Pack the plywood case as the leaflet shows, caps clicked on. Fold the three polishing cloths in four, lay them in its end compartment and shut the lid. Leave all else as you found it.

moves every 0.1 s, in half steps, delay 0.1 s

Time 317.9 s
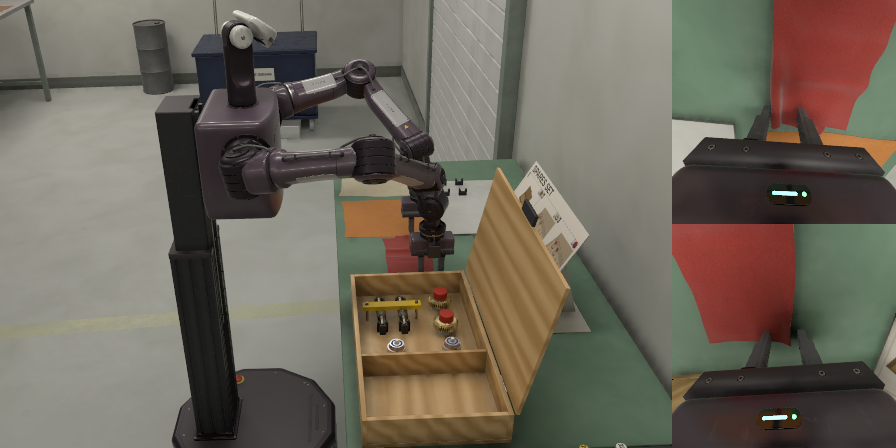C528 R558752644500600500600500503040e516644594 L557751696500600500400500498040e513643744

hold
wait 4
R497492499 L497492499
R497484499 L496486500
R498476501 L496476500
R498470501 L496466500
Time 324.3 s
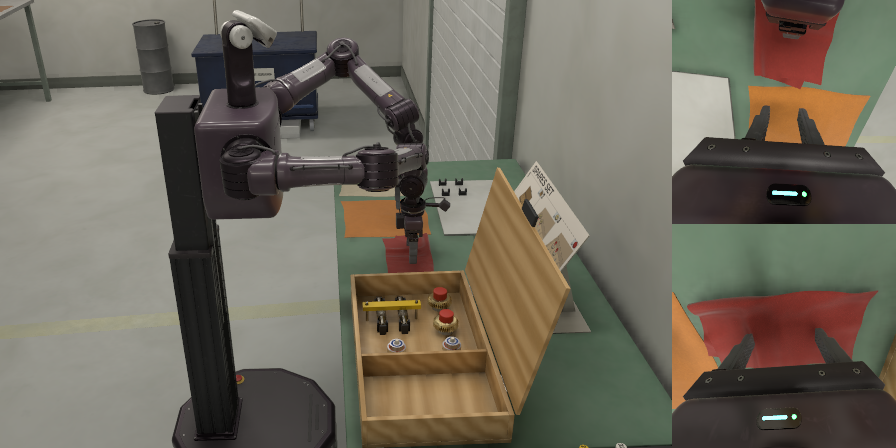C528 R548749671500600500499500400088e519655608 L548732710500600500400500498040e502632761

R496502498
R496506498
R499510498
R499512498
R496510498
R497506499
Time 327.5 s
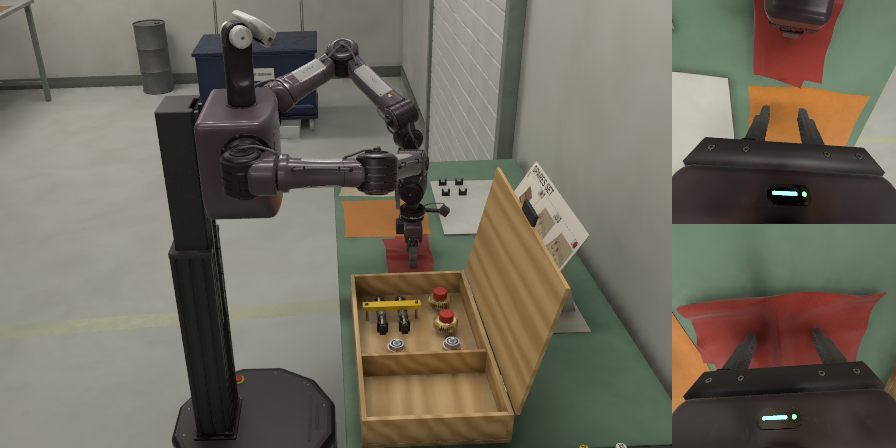C528 R548754672500600500499500400081e519658609 L548732710500600500400500498040e502632761

hold
R498506497500500500497
hold
R496506498500500500497
hold
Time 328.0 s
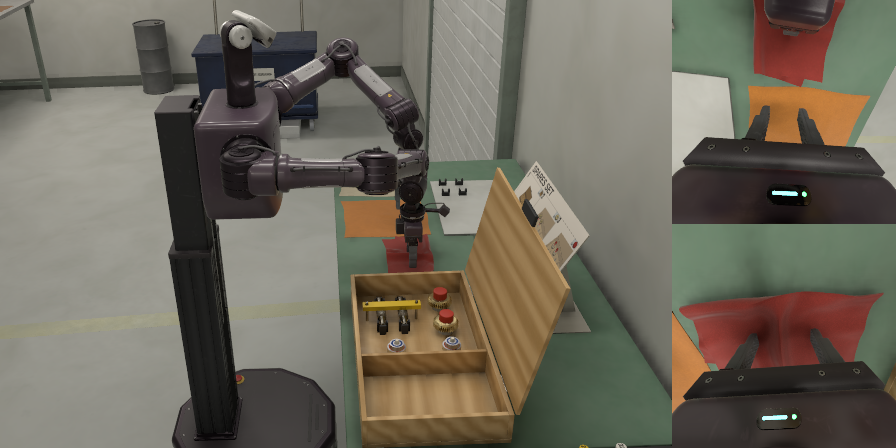C528 R548754672500600500499500400075e519658609 L548732710500600500400500498040e502632761

R497508495500500500497
hold
R496506498500500500497
hold
R498506497501500502497
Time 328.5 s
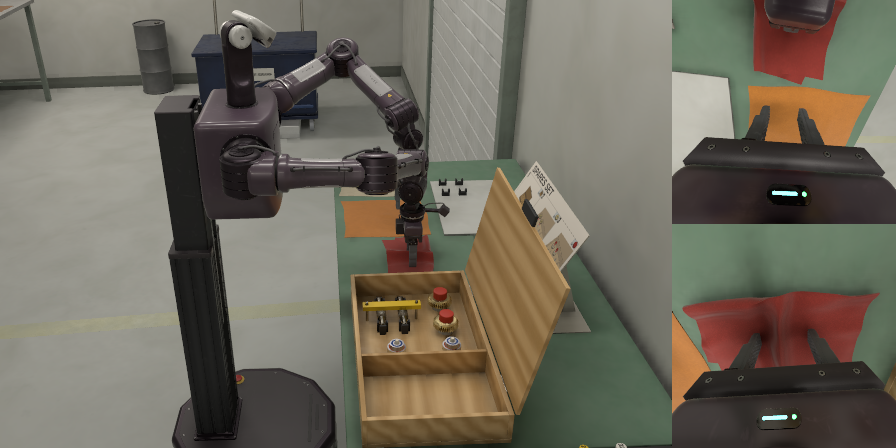C528 R548754672501600500499500400067e519658609 L548732710500600500400500498040e502632761

hold
R496506498500502500497
hold
R496506498500500500497
hold
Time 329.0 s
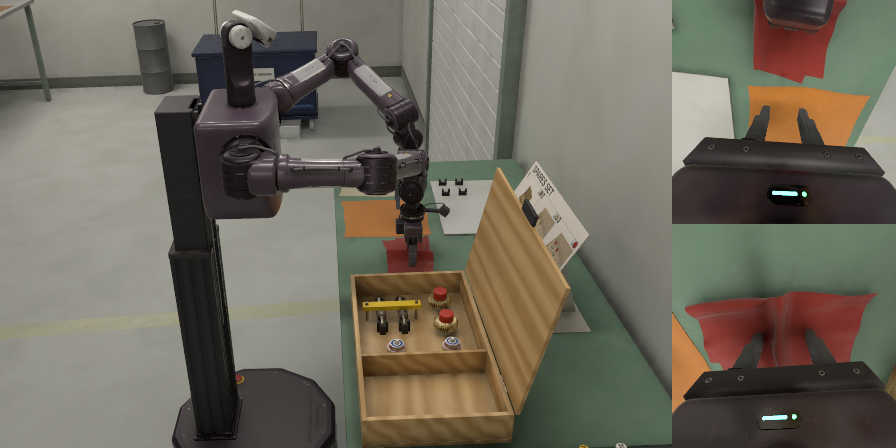C528 R548754672500600500498500400061e519658609 L548732710500600500400500498040e502632761

R498506497500500500497
hold
R497506495500500500497
hold
R496506498500500500497
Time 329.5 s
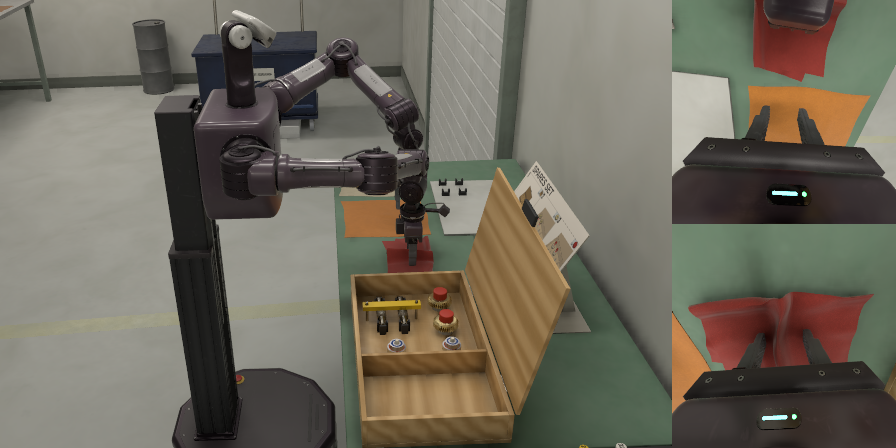C528 R548754672500600500499500400053e519658609 L548732710500600500400500498040e502632761

hold
R496506498500500500497
hold
R498506497500500500497
hold
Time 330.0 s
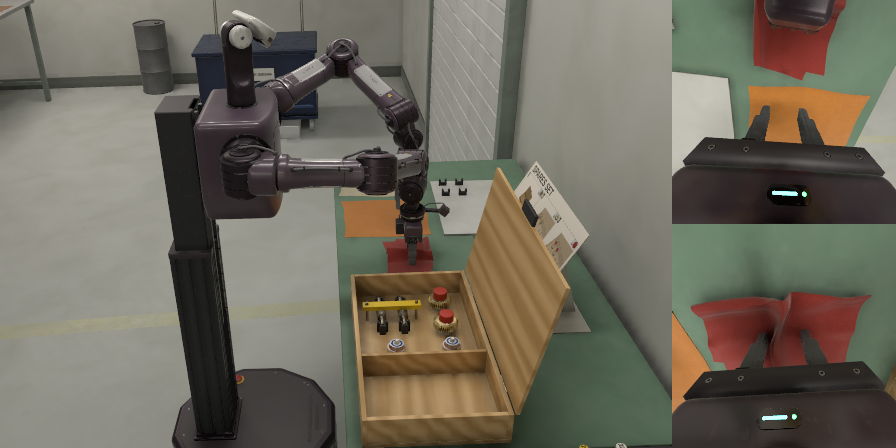C528 R548754672501600500499500400048e519658609 L548732710500600500400500498040e502632761

R497506495501500502497
hold
R496508498500500500497
R496506498
hold
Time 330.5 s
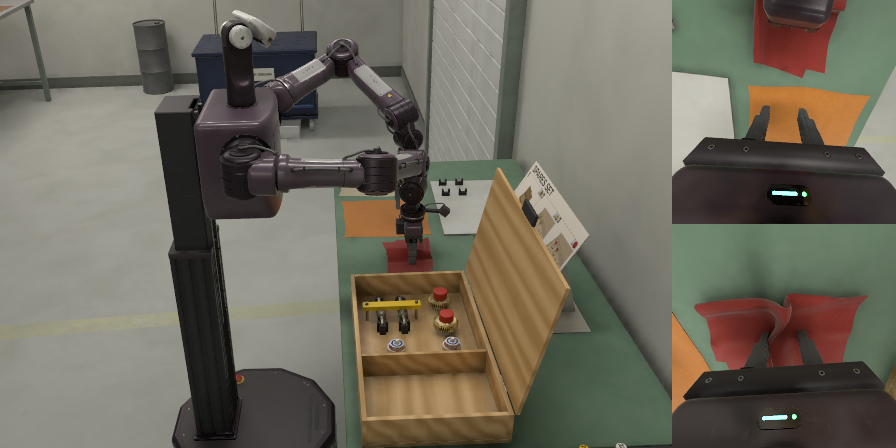C528 R548754672500600500499500400040e519658609 L548732710500600500400500498040e502632761

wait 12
R496504498500500500497
R496504498500500500496
R496506498500500500508
hold
R496504498498502501497
hold
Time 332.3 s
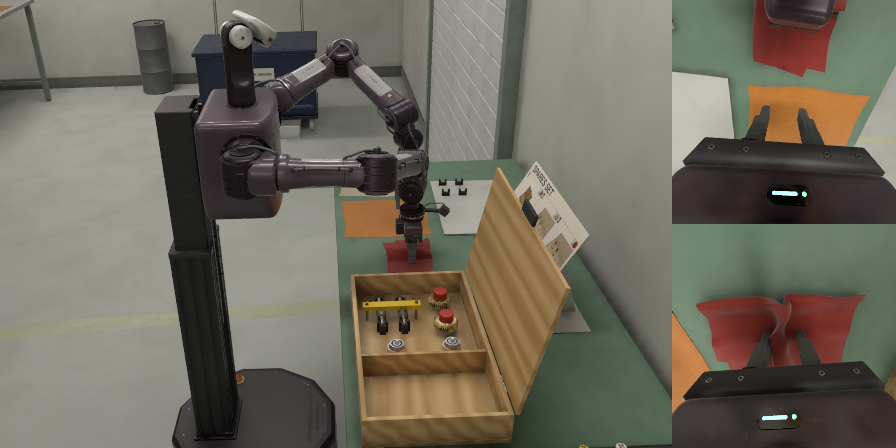C528 R548753672501600500499500400036e519658609 L548732710500600500400500498040e502632761

R498506497501500502500
hold
R495504496500500500500
R496504498500500500497
hold
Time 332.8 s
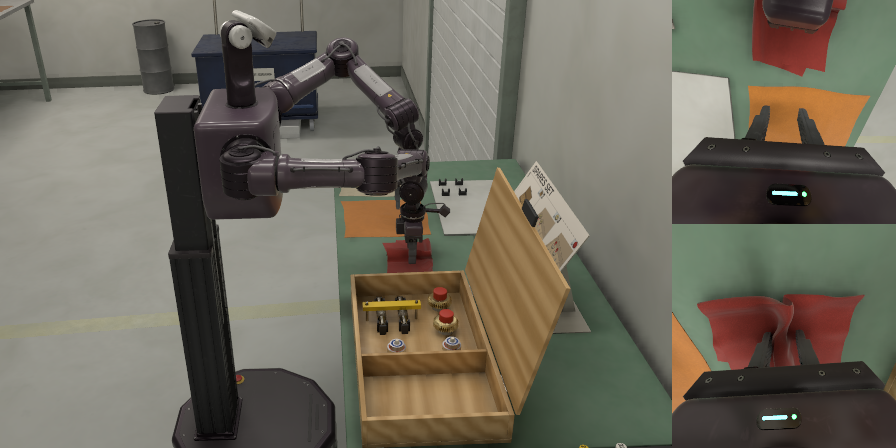C528 R548753672500600500499500400033e519658609 L548732710500600500400500498040e502632761

R498506497500500500497
hold
R496504498500500500497
hold
R498506497500500500497
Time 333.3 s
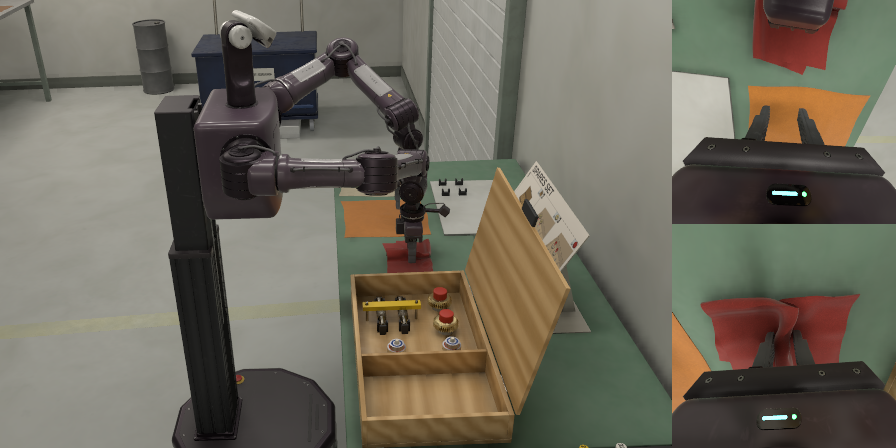C528 R548753672500600500499500400026e519658609 L548732710500600500400500498040e502632761

hold
R498504497500500500497
hold
R496504498500502500497
hold
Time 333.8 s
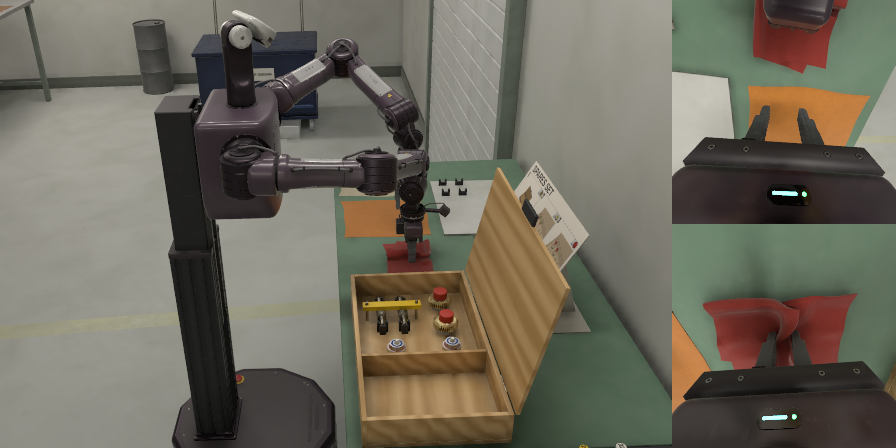C528 R548753672500600500499500400020e519658609 L548732710500600500400500498040e502632761

R498504497500500500497
hold
R495504496500500500497
hold
R498504497500500500497
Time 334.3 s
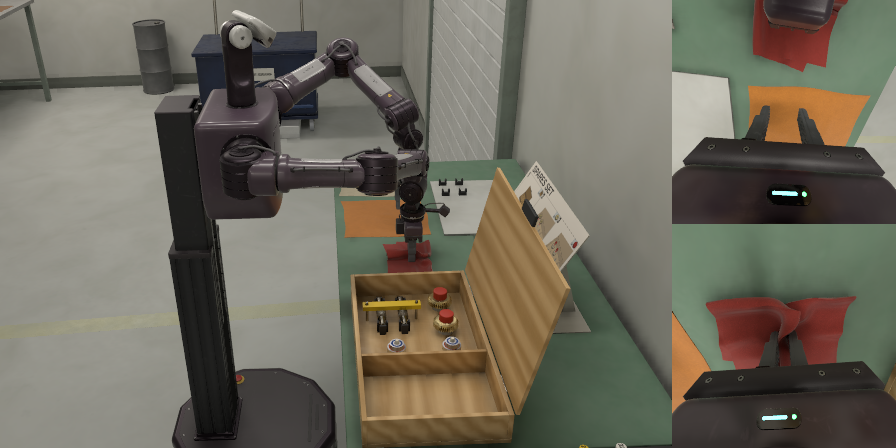C528 R548753672500600500499500400014e519659609 L548732710500600500400500498040e502632761

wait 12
R496502498500500500496
hold
R498502497
R498502497500500500504
hold
R496502498500500500504
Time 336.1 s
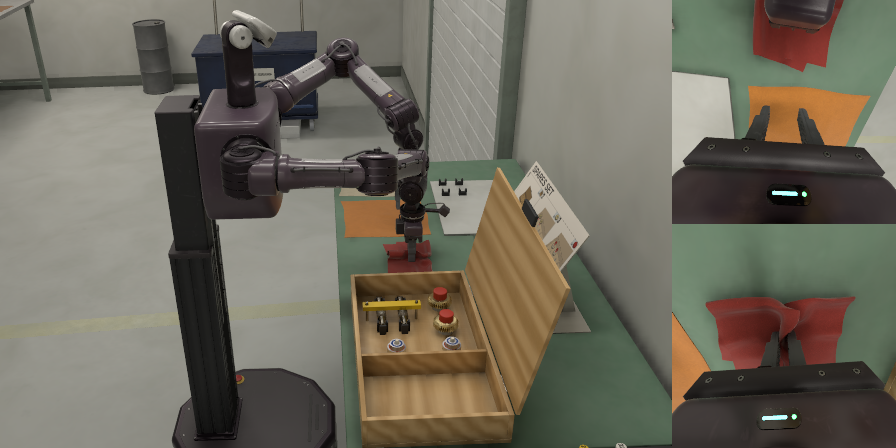C528 R548753672500600500499500400011e519658608 L548732710500600500400500498040e502632761

hold
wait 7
R496500498500502500490
hold
R499502498
hold
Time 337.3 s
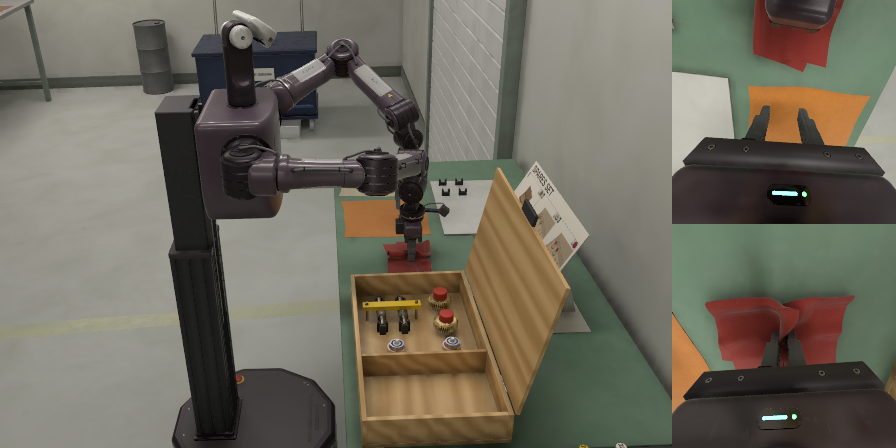C528 R548753672501600500498500400010e519659608 L548732710500600500400500498040e502632761

R496502498
hold
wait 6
R496498498
R496494498
R499486498
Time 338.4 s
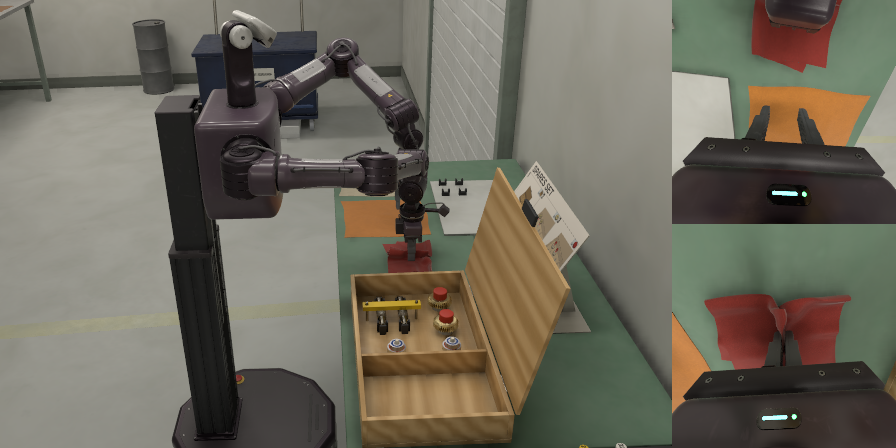C528 R548753671500600500498500400004e519658608 L548732710500600500400500498040e502632761

R499480498
R496474498
R497472499
R499472498e499480503
R499474498499500503500e500476507
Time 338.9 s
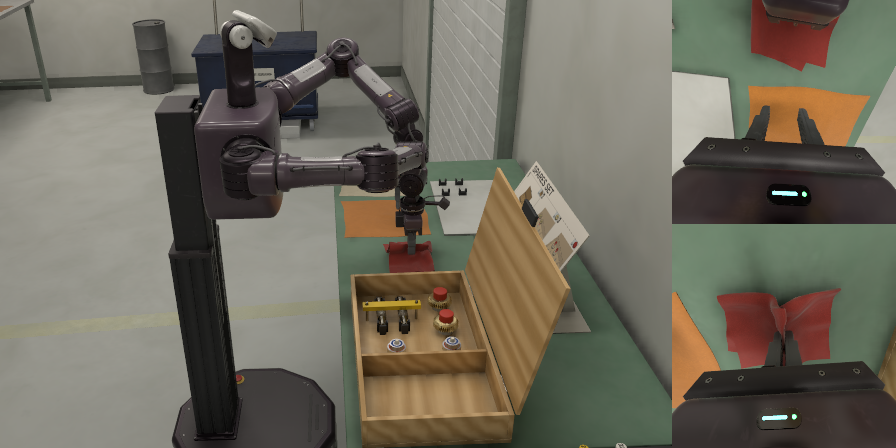C528 R548747672500600500498500400004e519656607 L548732710500600500400500498040e502631761

R499478498e499478510
R496482498e499482503
R496486498e499490503
R498490497
R499494498
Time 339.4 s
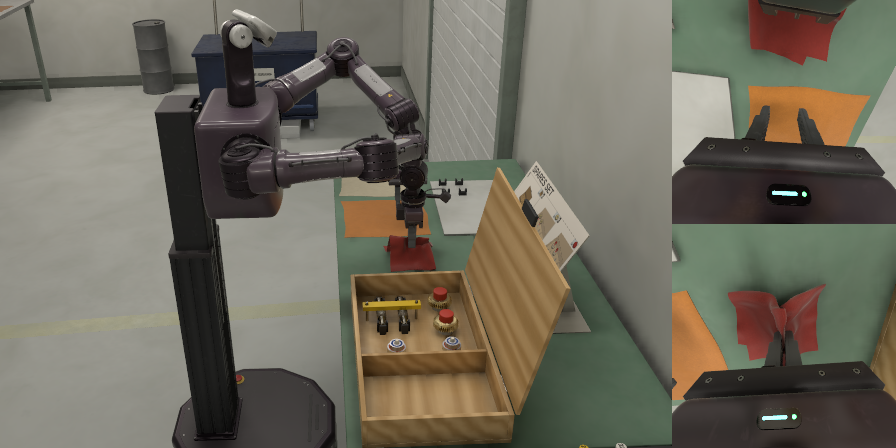C528 R548742671499600500498500400004e518650608 L548732710500600500400500498040e502631761

hold
hold
hold
R496492498
R496482498
R497472499
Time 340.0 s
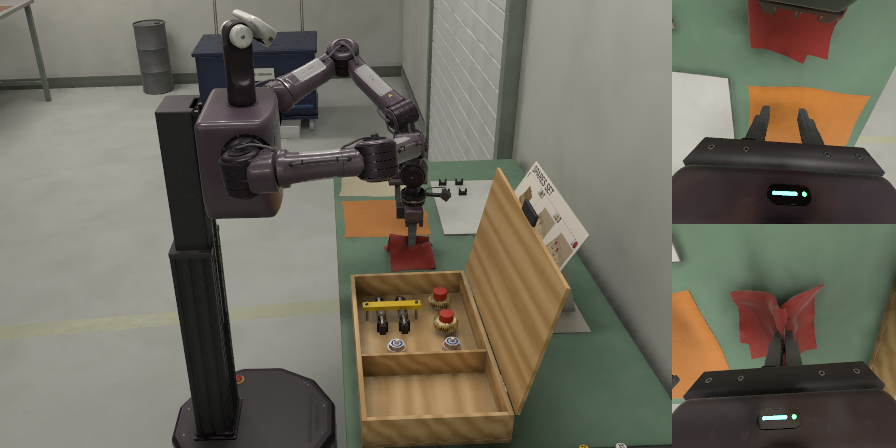C528 R548741671499600500498500400004e518650608 L548732710500600500400500498040e502631761

R499466498e496472505
R498460497e493458504
R496450498e493460504
R496448498e492462503
R498450497e489458502
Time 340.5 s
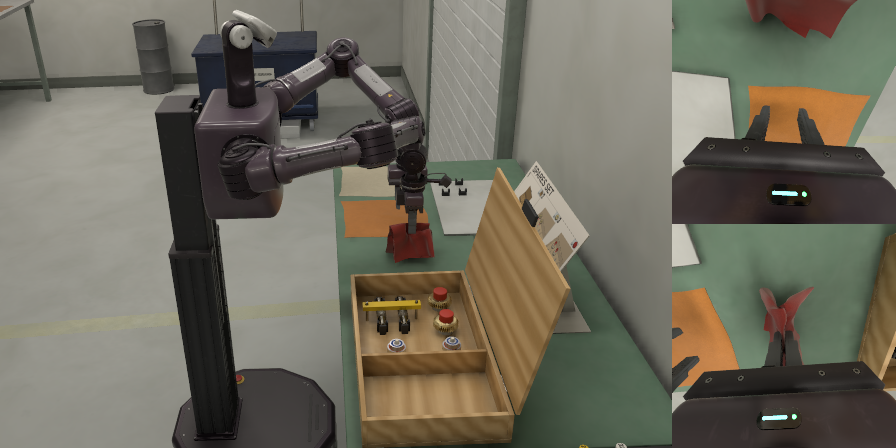C528 R548730672499600500498500400004e517641608 L548732710500600500400500498040e502631761

R499450491e489462498
R498450485e487462491
R498454478e484460486
R498458471e485468481
R499462468e488478477
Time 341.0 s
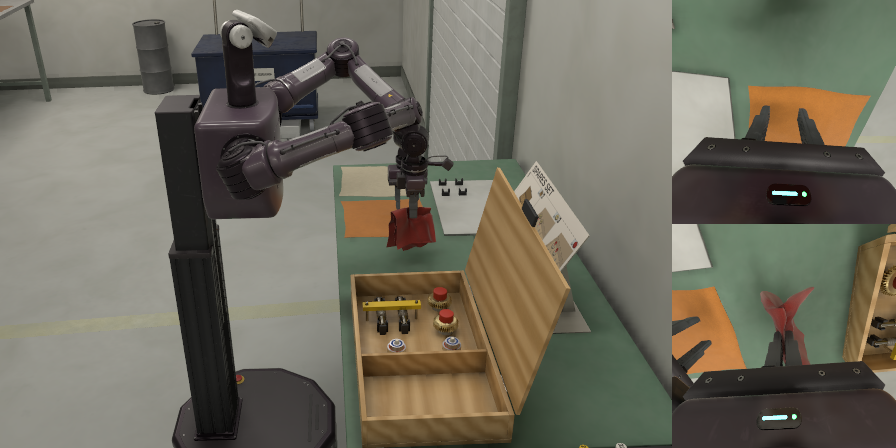C528 R548717668499600500498500400004e513629605 L548732710500600500400500498040e502631761

R500466469500498500500e489480479
R499472472e488478484
R498476478e485474491
R497482483e490482495
R497488488e495490496
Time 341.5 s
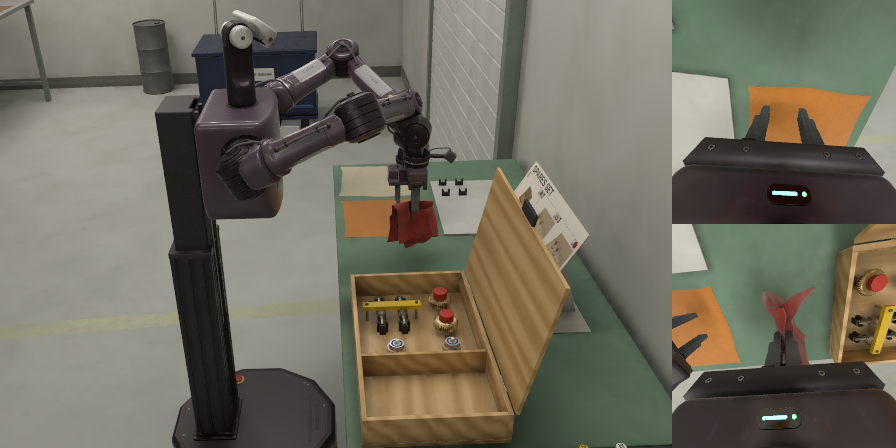C528 R548709661499600500499500400004e509622600 L548732710500600500400500498040e502632761

R497494492
hold
hold
hold
hold
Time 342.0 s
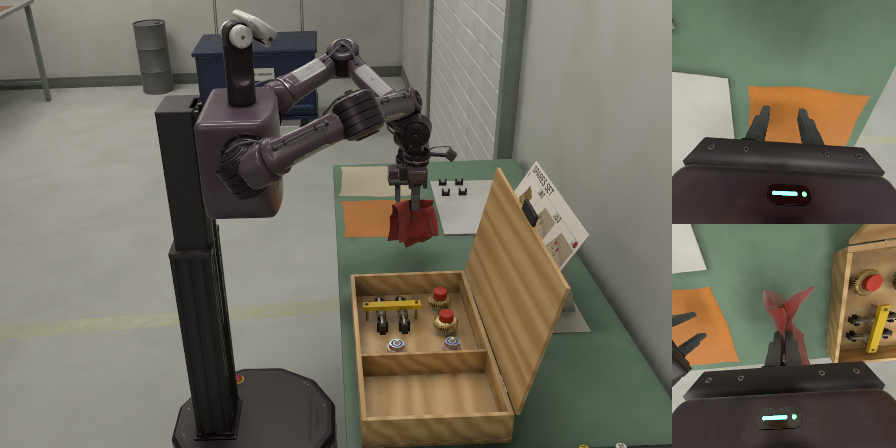C528 R548708660499600500499500400004e508620599 L548732710500600500400500498040e502631761

hold
hold
R499498498
hold
hold
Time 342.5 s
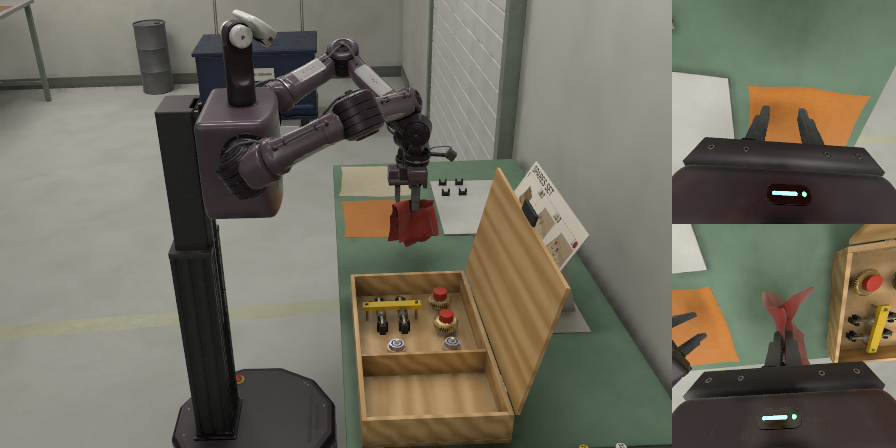C528 R548708660499600500499500400004e508620599 L548732710500600500400500498040e502631761

hold
hold
hold
hold
hold
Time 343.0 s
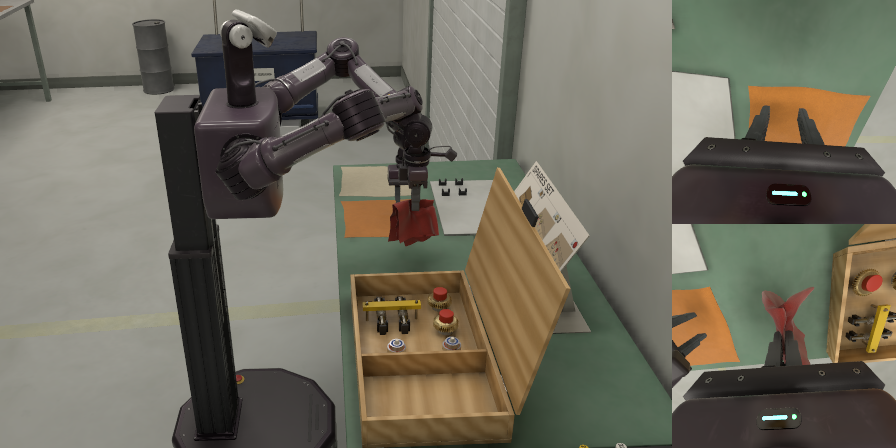C528 R548708660499600500499500400004e508620599 L548732710500600500400500498040e502631761

R498498485500498500500
R498496471500494500500
R497496454501490497500
R498496440501486497500
R501492426500478496500
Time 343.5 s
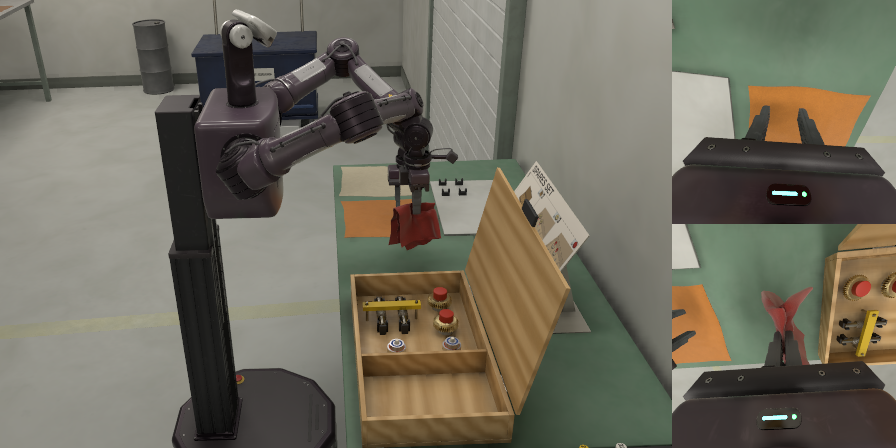C528 R548708652500600500505500400004e507620594 L548732710500600500400500498040e502631761

R501492416500472496500e471490443
R500494410500472496500e465490441
R500494410500474496500
R503494411498476497500
R503494411497478495500
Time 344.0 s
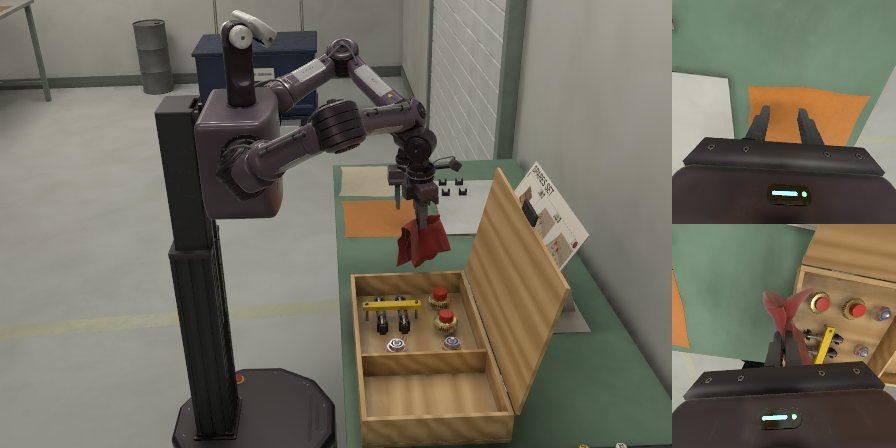C528 R549706629505600501529499404004e498618576 L548732710500600500400500498040e502631761

R502496413495476496500e465500456
R501498416494472494500e465498463
R503498422493470493500e469502465
R503496427494470494500e471504469
R502498432494470494500e473506472
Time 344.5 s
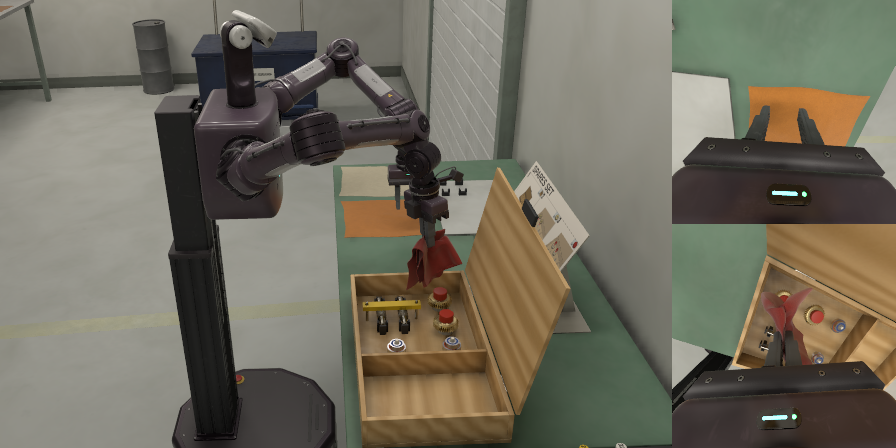C528 R551705605510599498552493415004e488619562 L548732710500600500400500498040e502631761

R504498438493470493500e473508472
R505498440493468493500e472508475
R503498441494468494500e475520471
R503498441494470494500e477530467
R501498442494470494500e475524471
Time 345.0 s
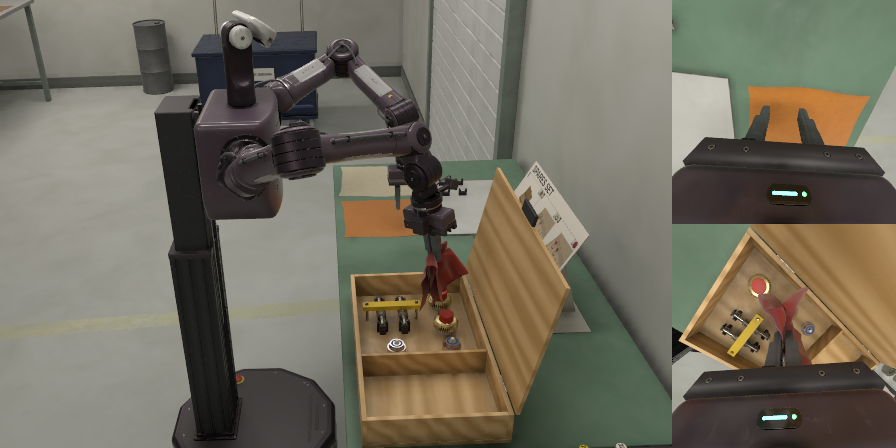C528 R552705588517599497574486434004e479622553 L548732710500600500400500498040e502632761

R503498441493470493500e473524472
R503498441495468492500e473532472
R502498440494468494500e471532473
R502498435494470494500
R504498431493470493500
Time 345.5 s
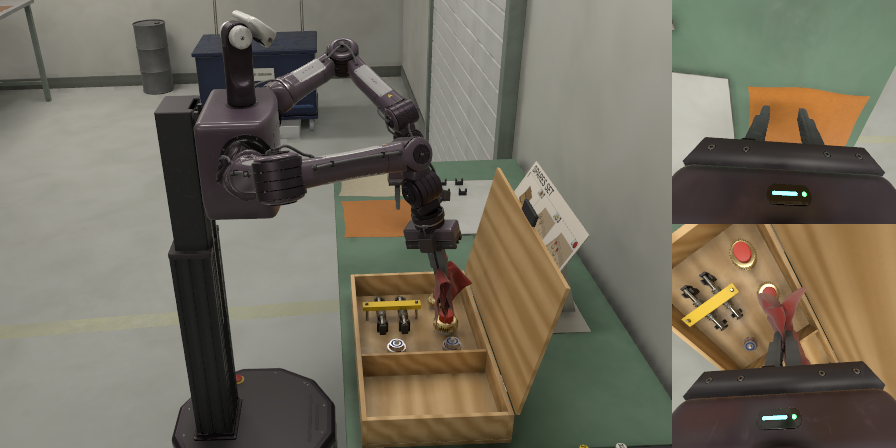C528 R554705571524597499589478460004e470631545 L548732709500600500400500498040e502632761

R503498427493470493500e476534480
R505498421494472494500e479538482
R504500417494474494500e485532488
R506502416494478494500
R506502416494484494500
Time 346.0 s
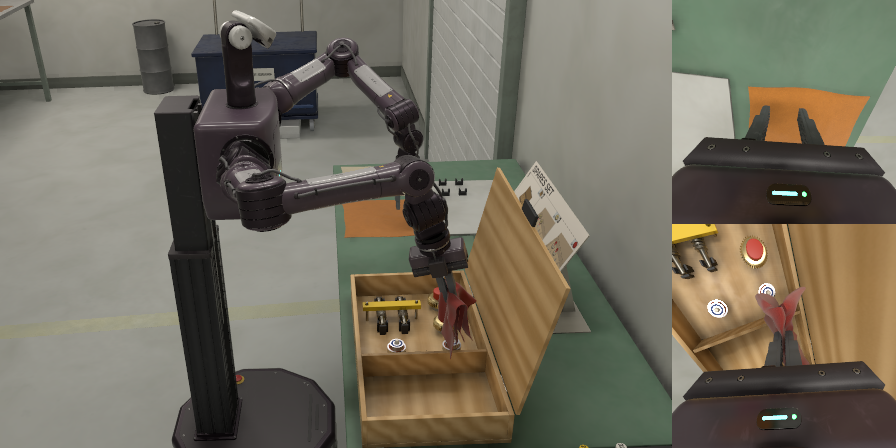C528 R556706548530596501595471485004e462641539 L548732709500600500400500498040e502632761

R506506420494484494500
R506506427494484494500
R505504437495488496500e510508501
R503502448495490496500e513508501
R501502464496494498500e514502503
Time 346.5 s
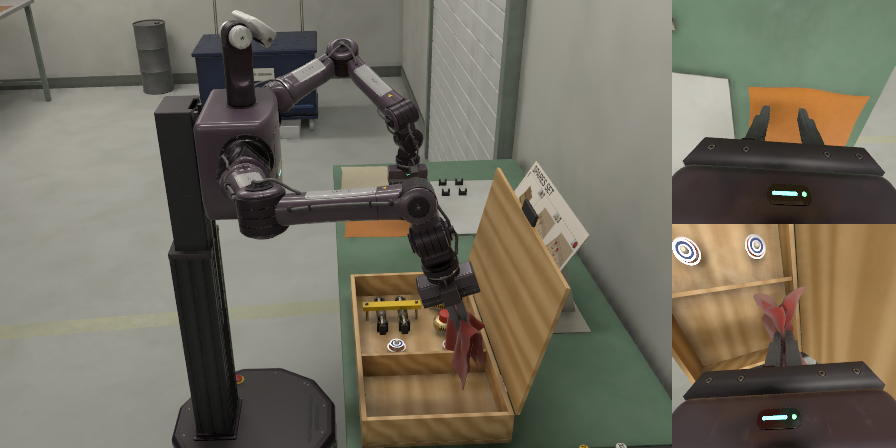C528 R558708528533594501594467499004e462644538 L548732709500600500400500498040e502631761

R501498476497496499500
R500496488
hold
R498498504
hold
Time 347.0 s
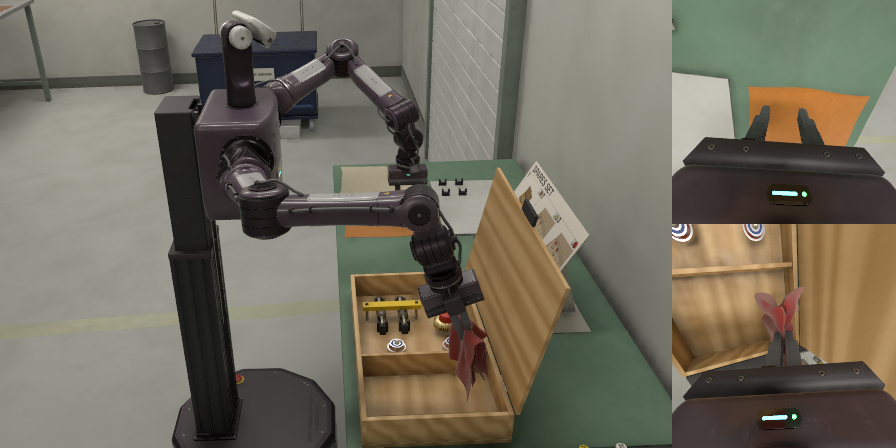C528 R559708522534594501594466502004e463644538 L548732709500600500400500498040e502632761

hold
hold
R498498504
R497496507
R497496507
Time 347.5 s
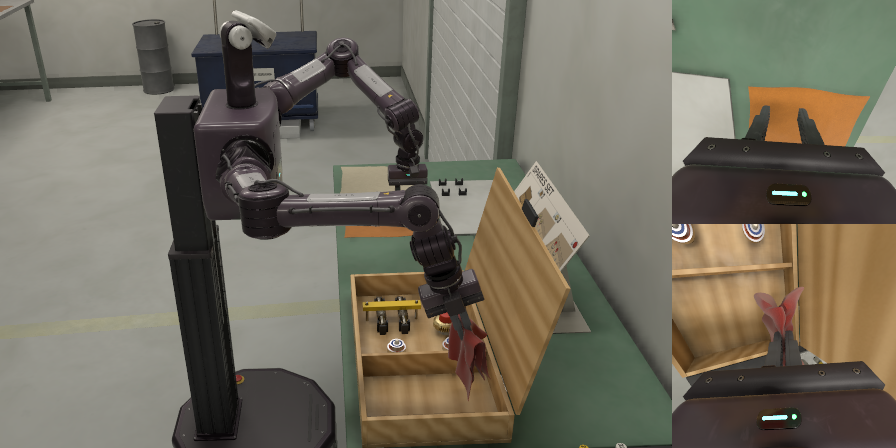C528 R559708523534594501594466502004e463644538 L548732709500600500400500498040e502632761

hold
hold
hold
hold
R498504504
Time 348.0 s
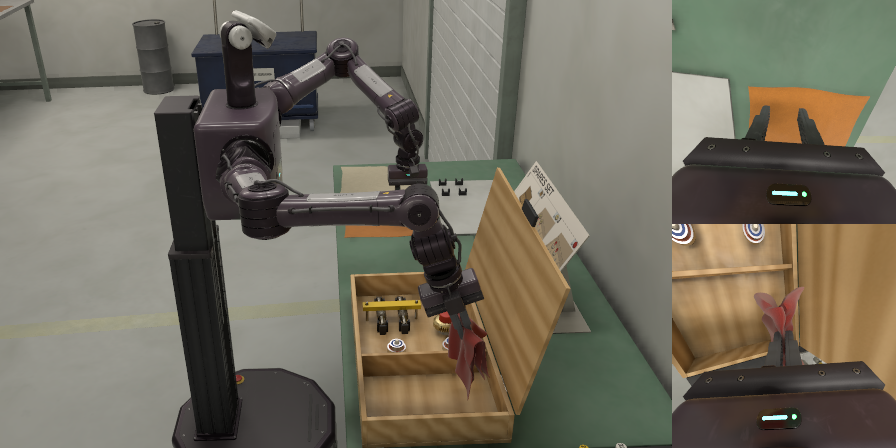C528 R559708523534594501594466502004e463644538 L548732709500600500400500498040e502632761

R499512506
R497518507
R498524508
R498532508
R499538510
